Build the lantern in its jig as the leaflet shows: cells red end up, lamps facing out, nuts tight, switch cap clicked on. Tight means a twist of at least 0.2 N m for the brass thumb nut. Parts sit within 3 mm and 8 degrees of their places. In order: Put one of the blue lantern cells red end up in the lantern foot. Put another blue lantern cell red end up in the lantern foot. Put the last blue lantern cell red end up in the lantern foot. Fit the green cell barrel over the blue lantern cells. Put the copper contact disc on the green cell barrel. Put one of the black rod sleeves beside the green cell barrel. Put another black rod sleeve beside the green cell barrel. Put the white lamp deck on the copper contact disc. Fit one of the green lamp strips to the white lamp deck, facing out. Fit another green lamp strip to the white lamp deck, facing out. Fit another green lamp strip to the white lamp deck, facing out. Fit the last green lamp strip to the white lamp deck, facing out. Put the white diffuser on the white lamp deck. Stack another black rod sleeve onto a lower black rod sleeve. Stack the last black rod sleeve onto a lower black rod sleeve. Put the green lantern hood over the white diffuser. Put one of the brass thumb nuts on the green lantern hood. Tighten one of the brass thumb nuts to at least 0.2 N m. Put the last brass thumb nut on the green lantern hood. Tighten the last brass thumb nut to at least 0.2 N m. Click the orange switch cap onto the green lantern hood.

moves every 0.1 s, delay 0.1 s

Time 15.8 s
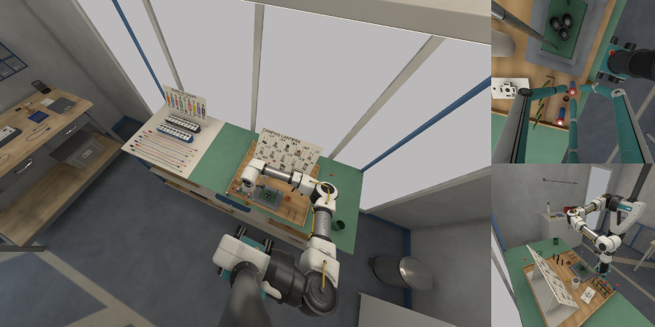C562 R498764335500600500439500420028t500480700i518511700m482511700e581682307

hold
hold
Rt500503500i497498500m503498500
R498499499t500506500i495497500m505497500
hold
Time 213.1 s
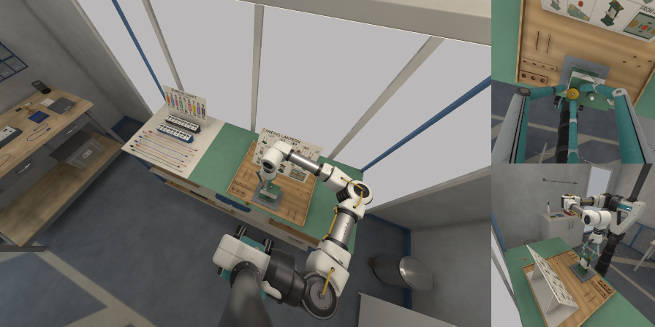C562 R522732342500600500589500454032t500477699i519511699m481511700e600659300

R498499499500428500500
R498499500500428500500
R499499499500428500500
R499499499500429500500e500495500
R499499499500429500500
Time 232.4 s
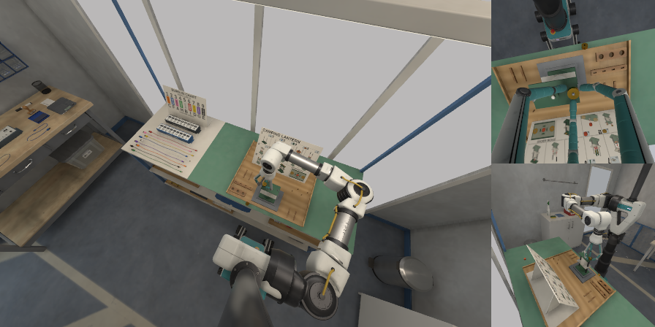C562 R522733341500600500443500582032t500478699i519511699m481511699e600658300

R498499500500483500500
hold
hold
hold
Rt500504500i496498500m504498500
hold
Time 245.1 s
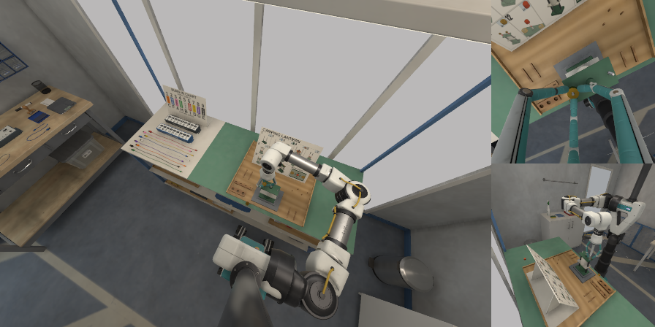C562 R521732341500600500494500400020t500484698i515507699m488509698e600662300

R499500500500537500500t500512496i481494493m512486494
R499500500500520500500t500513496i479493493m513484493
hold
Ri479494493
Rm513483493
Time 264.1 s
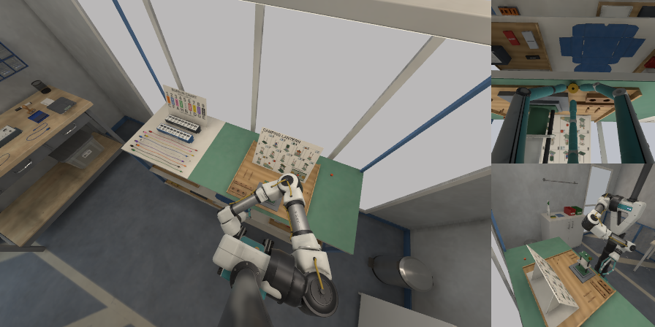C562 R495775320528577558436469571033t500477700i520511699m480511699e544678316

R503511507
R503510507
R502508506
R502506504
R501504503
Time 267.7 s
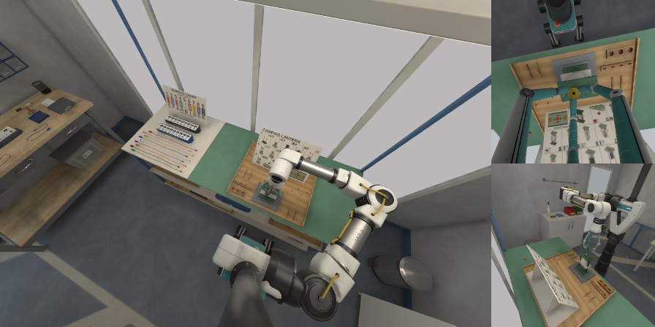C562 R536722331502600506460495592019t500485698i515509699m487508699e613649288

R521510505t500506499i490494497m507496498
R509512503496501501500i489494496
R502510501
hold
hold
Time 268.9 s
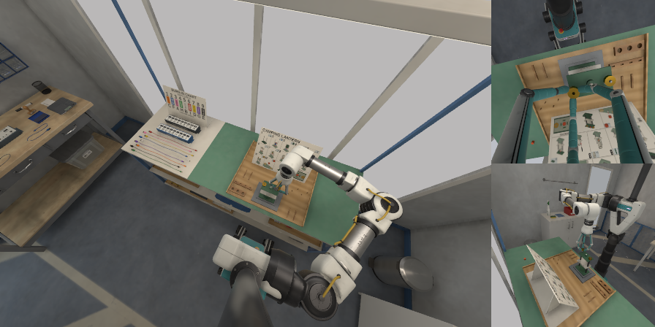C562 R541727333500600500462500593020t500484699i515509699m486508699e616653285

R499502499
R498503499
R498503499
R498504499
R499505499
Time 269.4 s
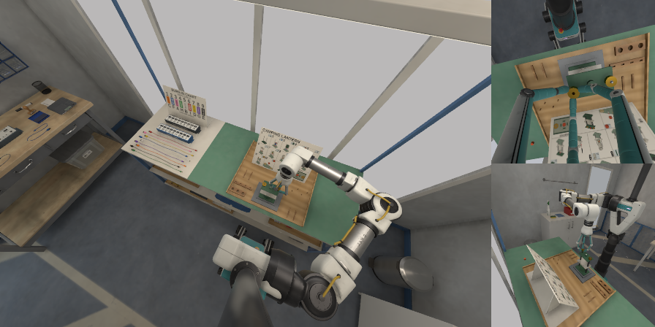C562 R541729332500600500462500593020t500484699i515509699m486508699e616654285

hold
hold
hold
hold
R498502500
R498504500
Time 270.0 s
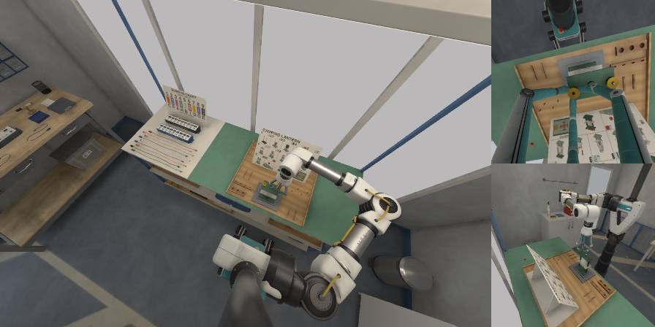C562 R541730332500600500462500593020t500484699i515509699m486508699e616654285

R498505500
R499504500
hold
R499500500500504500500
R499500499500522500500i489492496m509497497
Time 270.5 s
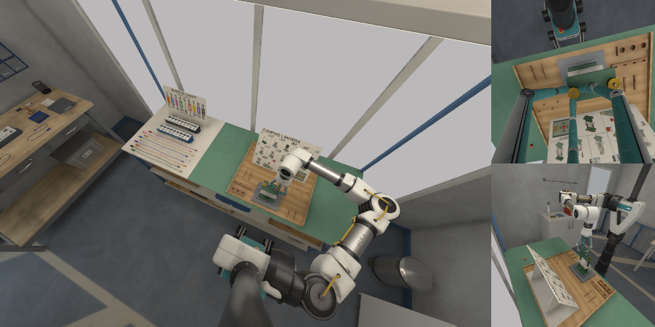C562 R541732333500600500463500593020t500484699i515509699m486508699e616655285

R499500499500543499500t500508497i488492495m510496496
R499500499500559499500t501510497i486492495m511495496
R498500498500566499500i484492495m511494496
R498500499500568500500t501510497i484493494
R498500499500568500500t501510497m510493496
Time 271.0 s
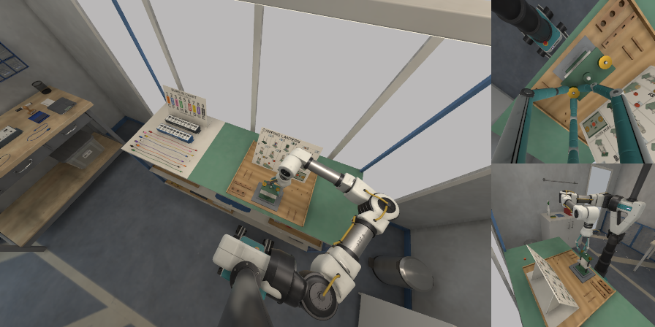C562 R541732332500600500537500593019t500484699i516508699m488508698e616656285

R497500499500568500500t501510497i485493495
R497500499500568500500
R497500499500568499500e501501499
R497500500500568499500
R497500500500568499500
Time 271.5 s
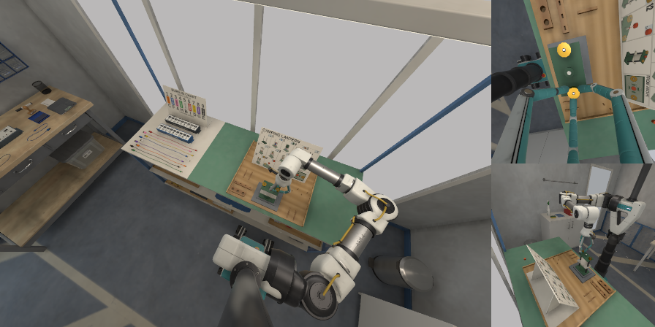C562 R541732332500600499598500521019t500484699i515508699m487508698e615657286

R497500500500569500500t501508498i487494496m508495497
R498500500500569500500t501509497i486493495m510494496
R498500500500568500500t501509497i485492495m511493496e503500497
R498500501500568499500t501509497
R498499501500568499500t501509497
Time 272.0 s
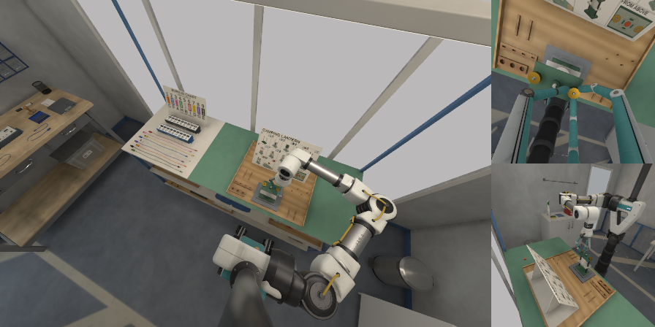C562 R540732332500600500571500430019t500485699i515509699m487508698e615658286

R498499501500568499500
R498500501500568500500
R499500501500568500500t501505499i489495497m507495498
R499500501500569500500t501506498i488494496
R499500501500569500500t501507498i487493495m509494497
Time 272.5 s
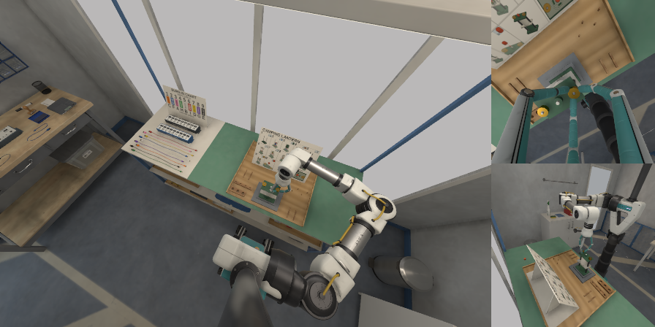C562 R540732333499600500481500402020t500485699i515509699m487508699e615659286

R499500500500568500500t501508497i485492494m511493496e501500498
R499500500500568500500t501509497i484491494m511492496
R499500500500568499500t501509498i485492495
R499500500500568499500t501509498
R499499500500568500500t501509498
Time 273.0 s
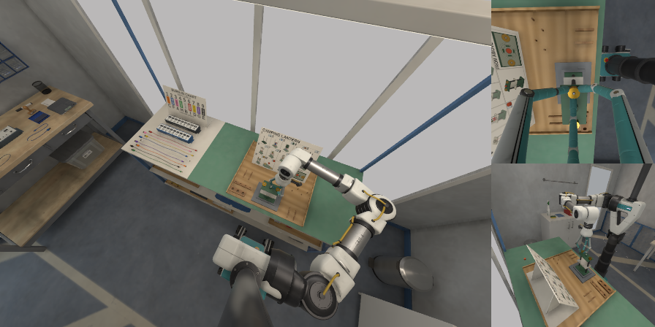C562 R541732333500600500408500461019t500485699i515509699m487508699e615659286

R500500500500568500500
R500500500500565500500
R499500500500547500500
hold
R499500500500509500500t501509497i484494495
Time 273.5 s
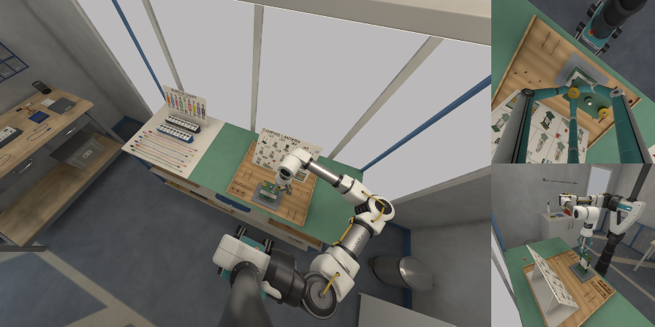C562 R541732333500600500407500538019t500484699i515509699m487507699e615661285

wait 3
Rt501505498i492496497m505497498
Rt500500501i500499500m501500500
Rt500499500i501500500m499500500
Rt500498500i501501500m499501500
Rt500498499i501502500m498501500
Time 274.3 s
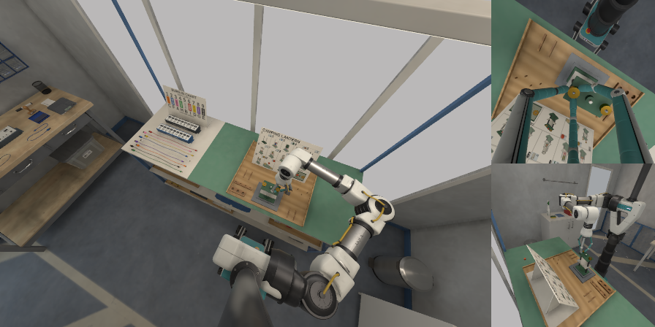C562 R541732333500600500408500540023t500483699i517510699m486508699e615661285

Rt500497500i502502500m497502500
Rt500497500i502502500
Rt500497500i501501500m497501500
Rt500498500i500499500m498501500
Ri500499500m498501500
R498498499500488500500
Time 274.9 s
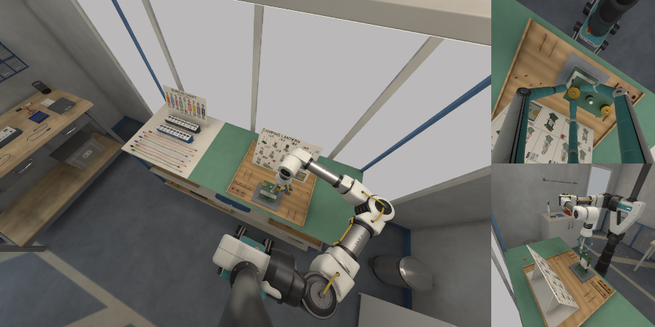C562 R541733333500600500408500540031t500478699i519511699m482511699e615661285

R498498499500466500500
R498498499500445500500e501495499
R498498499500433500500
R498497499500430500500
R498497499500429500500
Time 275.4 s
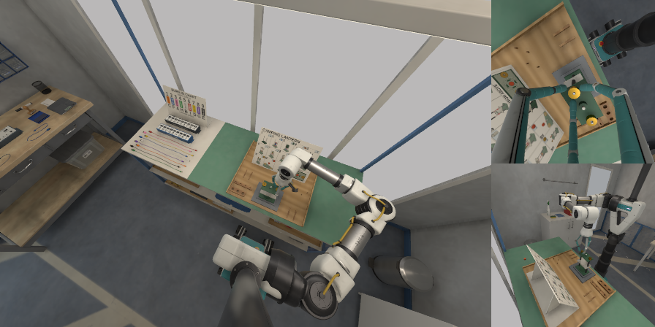C562 R541732333500600500404500471031t500478699i519511699m481511699e616660285

R498498499500428500500
R498499499501428500500
R498499499501428500500
R498499499501428500500e502495498
R499499499500428500500
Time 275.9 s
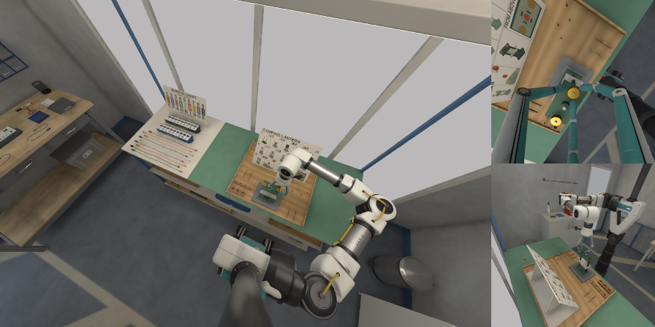C562 R541732333500600500476500403031t500478699i519511699m481511699e616659285

R498499499500428500500
R498499500500429500500
R498499499500429500500
R499499499500428500500
R499499499500428500500
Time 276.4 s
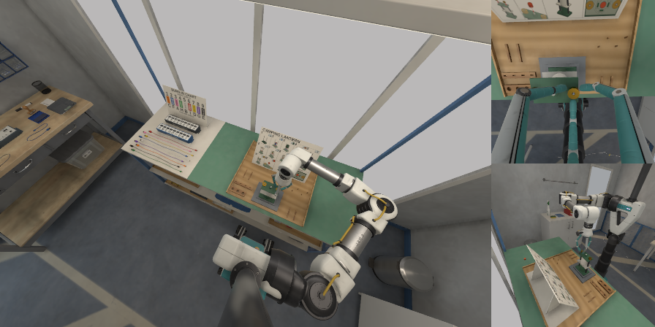C562 R541731332500600500571500430031t500478699i519511699m481511699e615658286

R499499499500428500500
R498499499500428500500e501496499
R498499499500428500500
R498499500500428500500
R498499499500429500500
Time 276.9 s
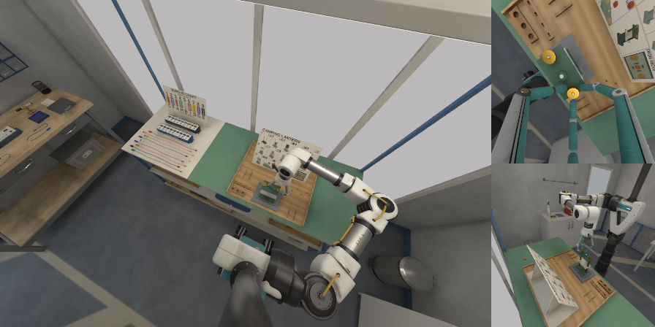C562 R541732332500600500597500526031t500478699i519511699m481511699e615657286

R499499500500429500500
R499499499500428501500
R499500499500428501500
R499500499500428500500e504498496
R499500500500428500500
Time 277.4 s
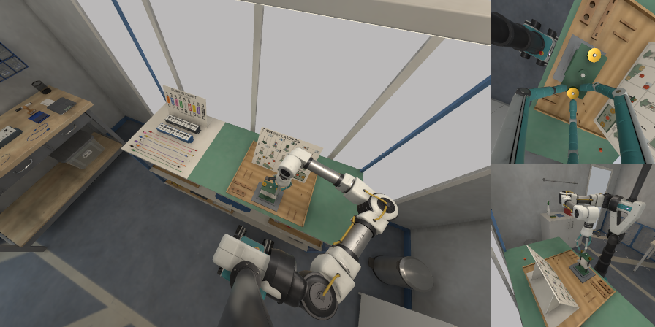C562 R541732332500600500527500596031t500478699i519511699m481511699e616657285

R498500500500428500500
R498501500500429500500
R498501499500441500500
R499500499500463500500
R499499499500483500500
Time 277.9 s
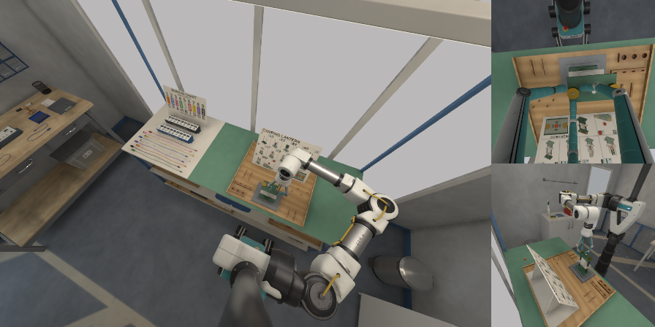C562 R541733332500600500441500581031t500478699i519511699m481511699e616657285

hold
hold
hold
Rt500504500i496498500m503498500
hold
Rt500504500i496498500
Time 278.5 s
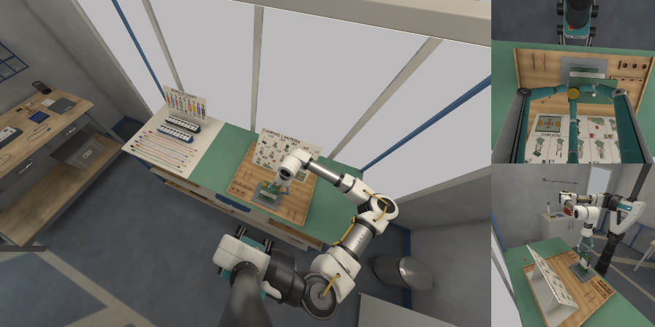C562 R541733332500600500438500578025t500481699i517510699m483510699e616657285

Rt500504500i496498500m503498500
Ri501500500m503498501
Rt500499501i501500500
Rt500502499i495497498m503499499
Rt500507498i489494497m508496497
Ri491495498m506496497
Rt500507498i491494497m507495497
Rt500507498i491494497m508495497
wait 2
R498499499500523500500
R498499499500546499500
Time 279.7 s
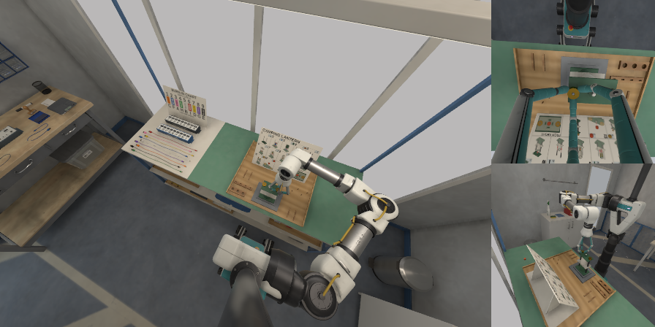C562 R541733332500600500438500579020t500484699i515509700m486508699e616657285

R498499499500564499500e500499500
R498499499500570499500i491494497m507493497
R498499499500571500500
R498499499500572500500t500508497i489494496m508492496
R498500499500572500500t500509497i488493496m510491496
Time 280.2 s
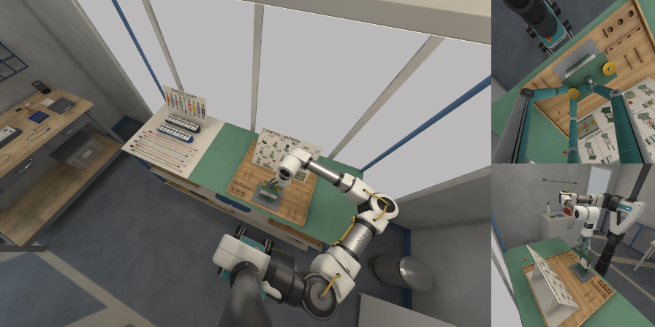C562 R541732332500600500523500597020t500484699i515508700m486509699e615657285

R498499499500572500500t500510496i486492495m511490495
R498499499500572500500e501501498
R498499499500572500500t500510497i487492495
R498499499500572499500
R498499500500572499500
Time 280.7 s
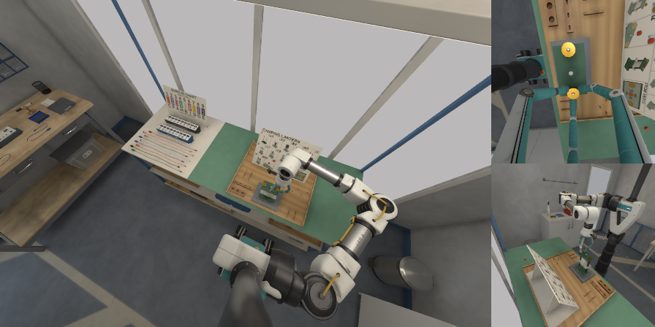C562 R540733332500600500596500529020t500484699i515508699m486508699e615658285

R498499500500572499500
R498499500500572500500
R498499500500572500500e503501497
R498499500500572500500
R498499500500571499500
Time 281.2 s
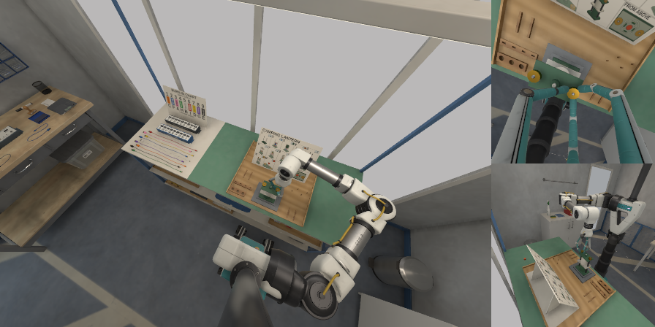C562 R540733332499600500574500433020t500484699i515508699m486508699e615659285

R498499501500571499500
R498499501500572499500
R498499501500572500500
R498499500500572500500
R499499500500572500500i488491495m510489495e502502497
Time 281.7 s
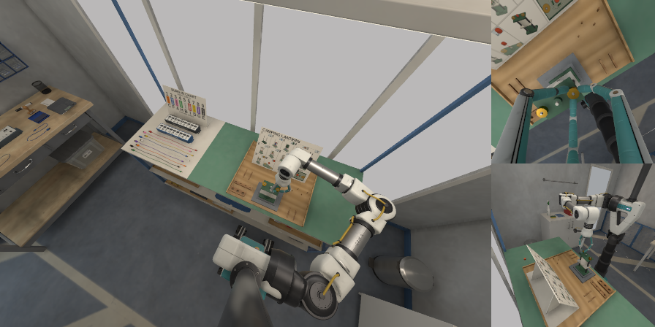C562 R540732333500600500480500402020t500484699i515508699m486508699e615660286

R499499500500572500500
R499499500500572500500
R499499500500572500500
R499499500500572500500
R499499500500572499500e502501498
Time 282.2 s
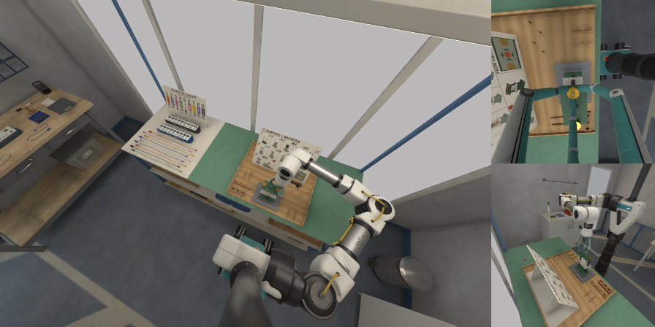C562 R541733333499600500406500467020t500484699i515508699m486507699e615661285

R499499499500568499500
R499499499500549500500
hold
Rt500507498i492495498m506493497
R499499499500502500500
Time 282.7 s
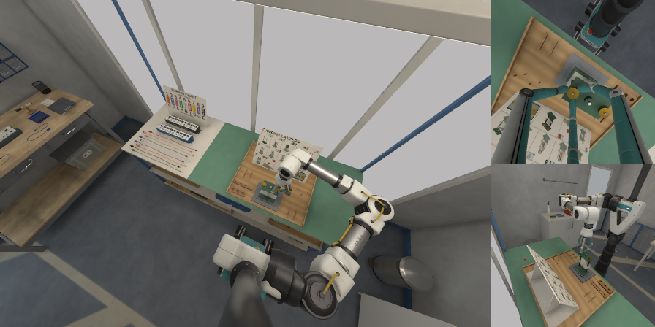C562 R541733333500600500408499539020t500484699i515508699m486507699e616662285

Rt500508498m506492497
hold
Rt500504499i496497499m503496499
Rt500500499i500499500m501500500
Rt500499500i501500500m499501500
Rt500498500i502501500m499501500
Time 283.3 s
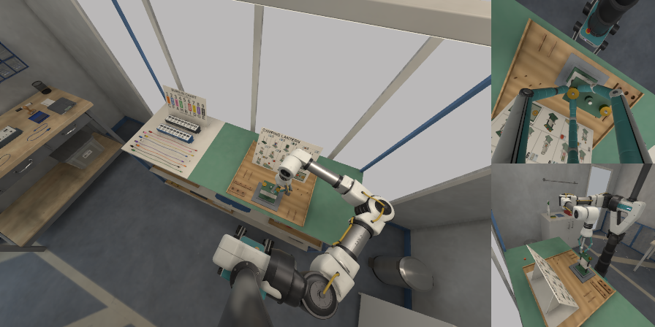C562 R541733332500600500408499540023t500482699i516509700m485509699e616662285

Rt500498500m498501499
Rt500497500i502501500m497501500
Ri502501500
Rt500498500
R498499500500488500500i501501499m499501500
R498498500500466500500m499501500
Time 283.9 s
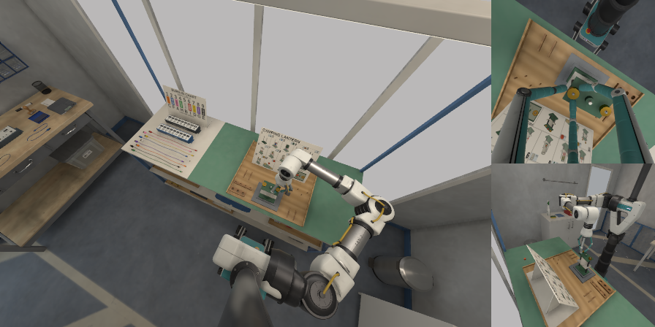C562 R541733332500600500408500539030t500479699i519510700m482510699e616662285

R498498500500445500500
R498497499500433500500t500499500i500501500
R498498499500430500500
R498497499500429500500
R499498500501428500500e502495498
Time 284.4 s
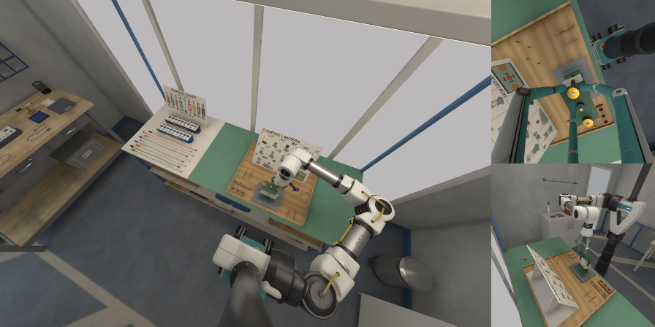C562 R541732332499600500408499461031t500478699i519511699m481511699e616661285

R499498500501428500500
R499499499501428500500
R498499499500428500500
R498499499500428500500
R498499500500428500500
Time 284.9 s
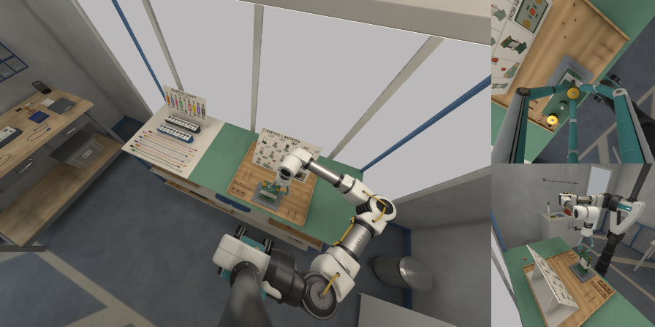C562 R541732332499600500487500401032t500477699i519511699m481511699e616659285

R498499499500429500500e501497499
R498499499501429500500
R498499499501429500500
R498499500501428500500
R499499500500428500500
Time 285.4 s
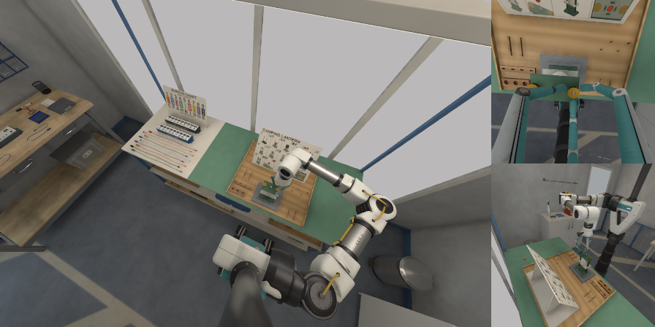C562 R541732332500600500578500437032t500477699i519511699m481511699e615659285

R499499500500428500500
R499499499500428500500e502495498
R498499499500428500500
R499499499500428500500
R498499499500428500500
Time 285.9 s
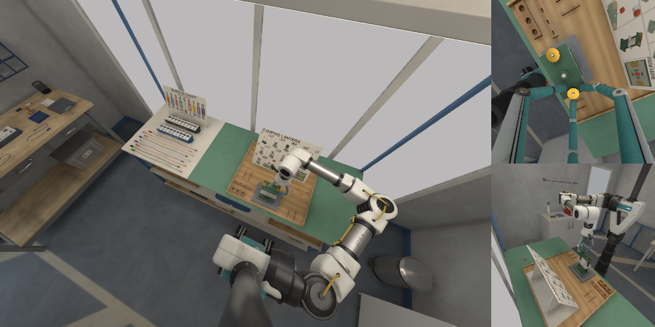C562 R541732332500600500593500536032t500477699i519511699m481511699e615657286

R498499499500429500500
R498500499500429500500
R499500499500428500500
R499501499500428500500
R499500500500428500500e503497497
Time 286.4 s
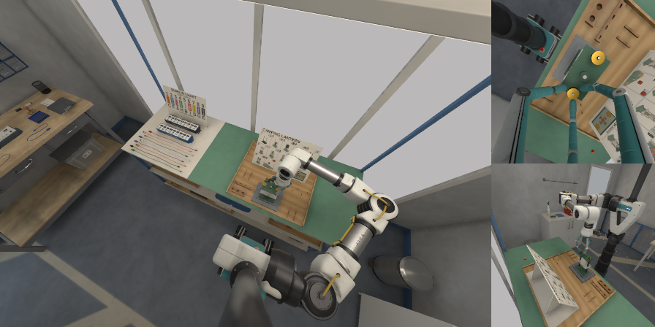C562 R541732332500600500517500599032t500477699i519511699m481511699e616657285

R499501500500428500500
R498500500500441500500
R498500499500463500500
hold
R499499499500495500500
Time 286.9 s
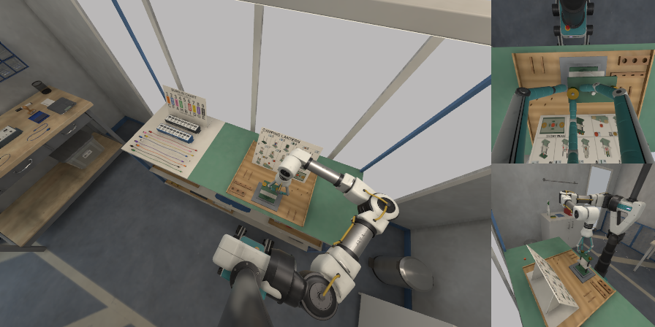C562 R541733332500600500439500579032t500477699i519511699m481511699e616656285

hold
hold
Rt500504500i497498500m504498500
hold
Ri497498500
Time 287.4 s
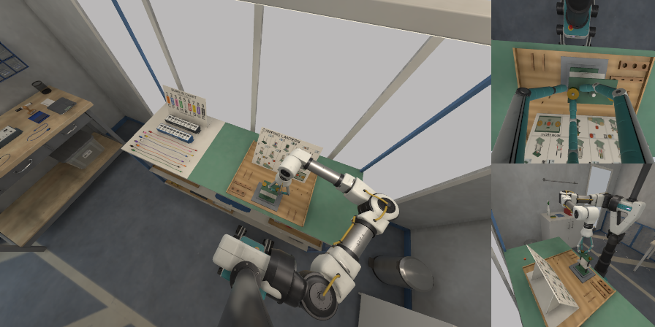C562 R541733332500600500438500578026t500481699i517510699m484509699e616656285

Rt500504500i497498500m503498500
Ri497498500m504498500
Rt500499500i496498500m499500500
Rt500502499i497498499m503498499
Rt500506498i493496497m508495497
Rt500508498i491495497m511494497
Ri491495497
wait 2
R498499500500523500500m510495496
R498499499500546499500t500507498i491495497
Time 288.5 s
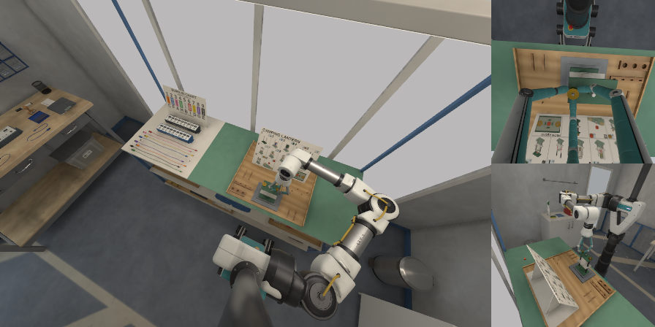C562 R541733332500600500438500579020t500483699i514508699m486508699e616656285

R498499499500564499500
R498499499500570500500i489497497m509493497
R498499499500571500500e503501497
R498499499500572500500i488496496m510492496
R498499500500572500500t500508497i487495495m512491495
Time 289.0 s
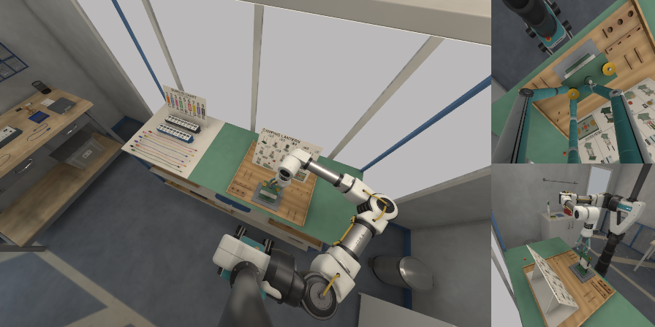C562 R541732332500600500533500594020t500484699i514508699m486509699e615657285

R498499500500572500500t500509497i486494495m513491495
R498499500500572500500
R499499500500572500500
R498499500500572499500e501501499
R499499499500572499500
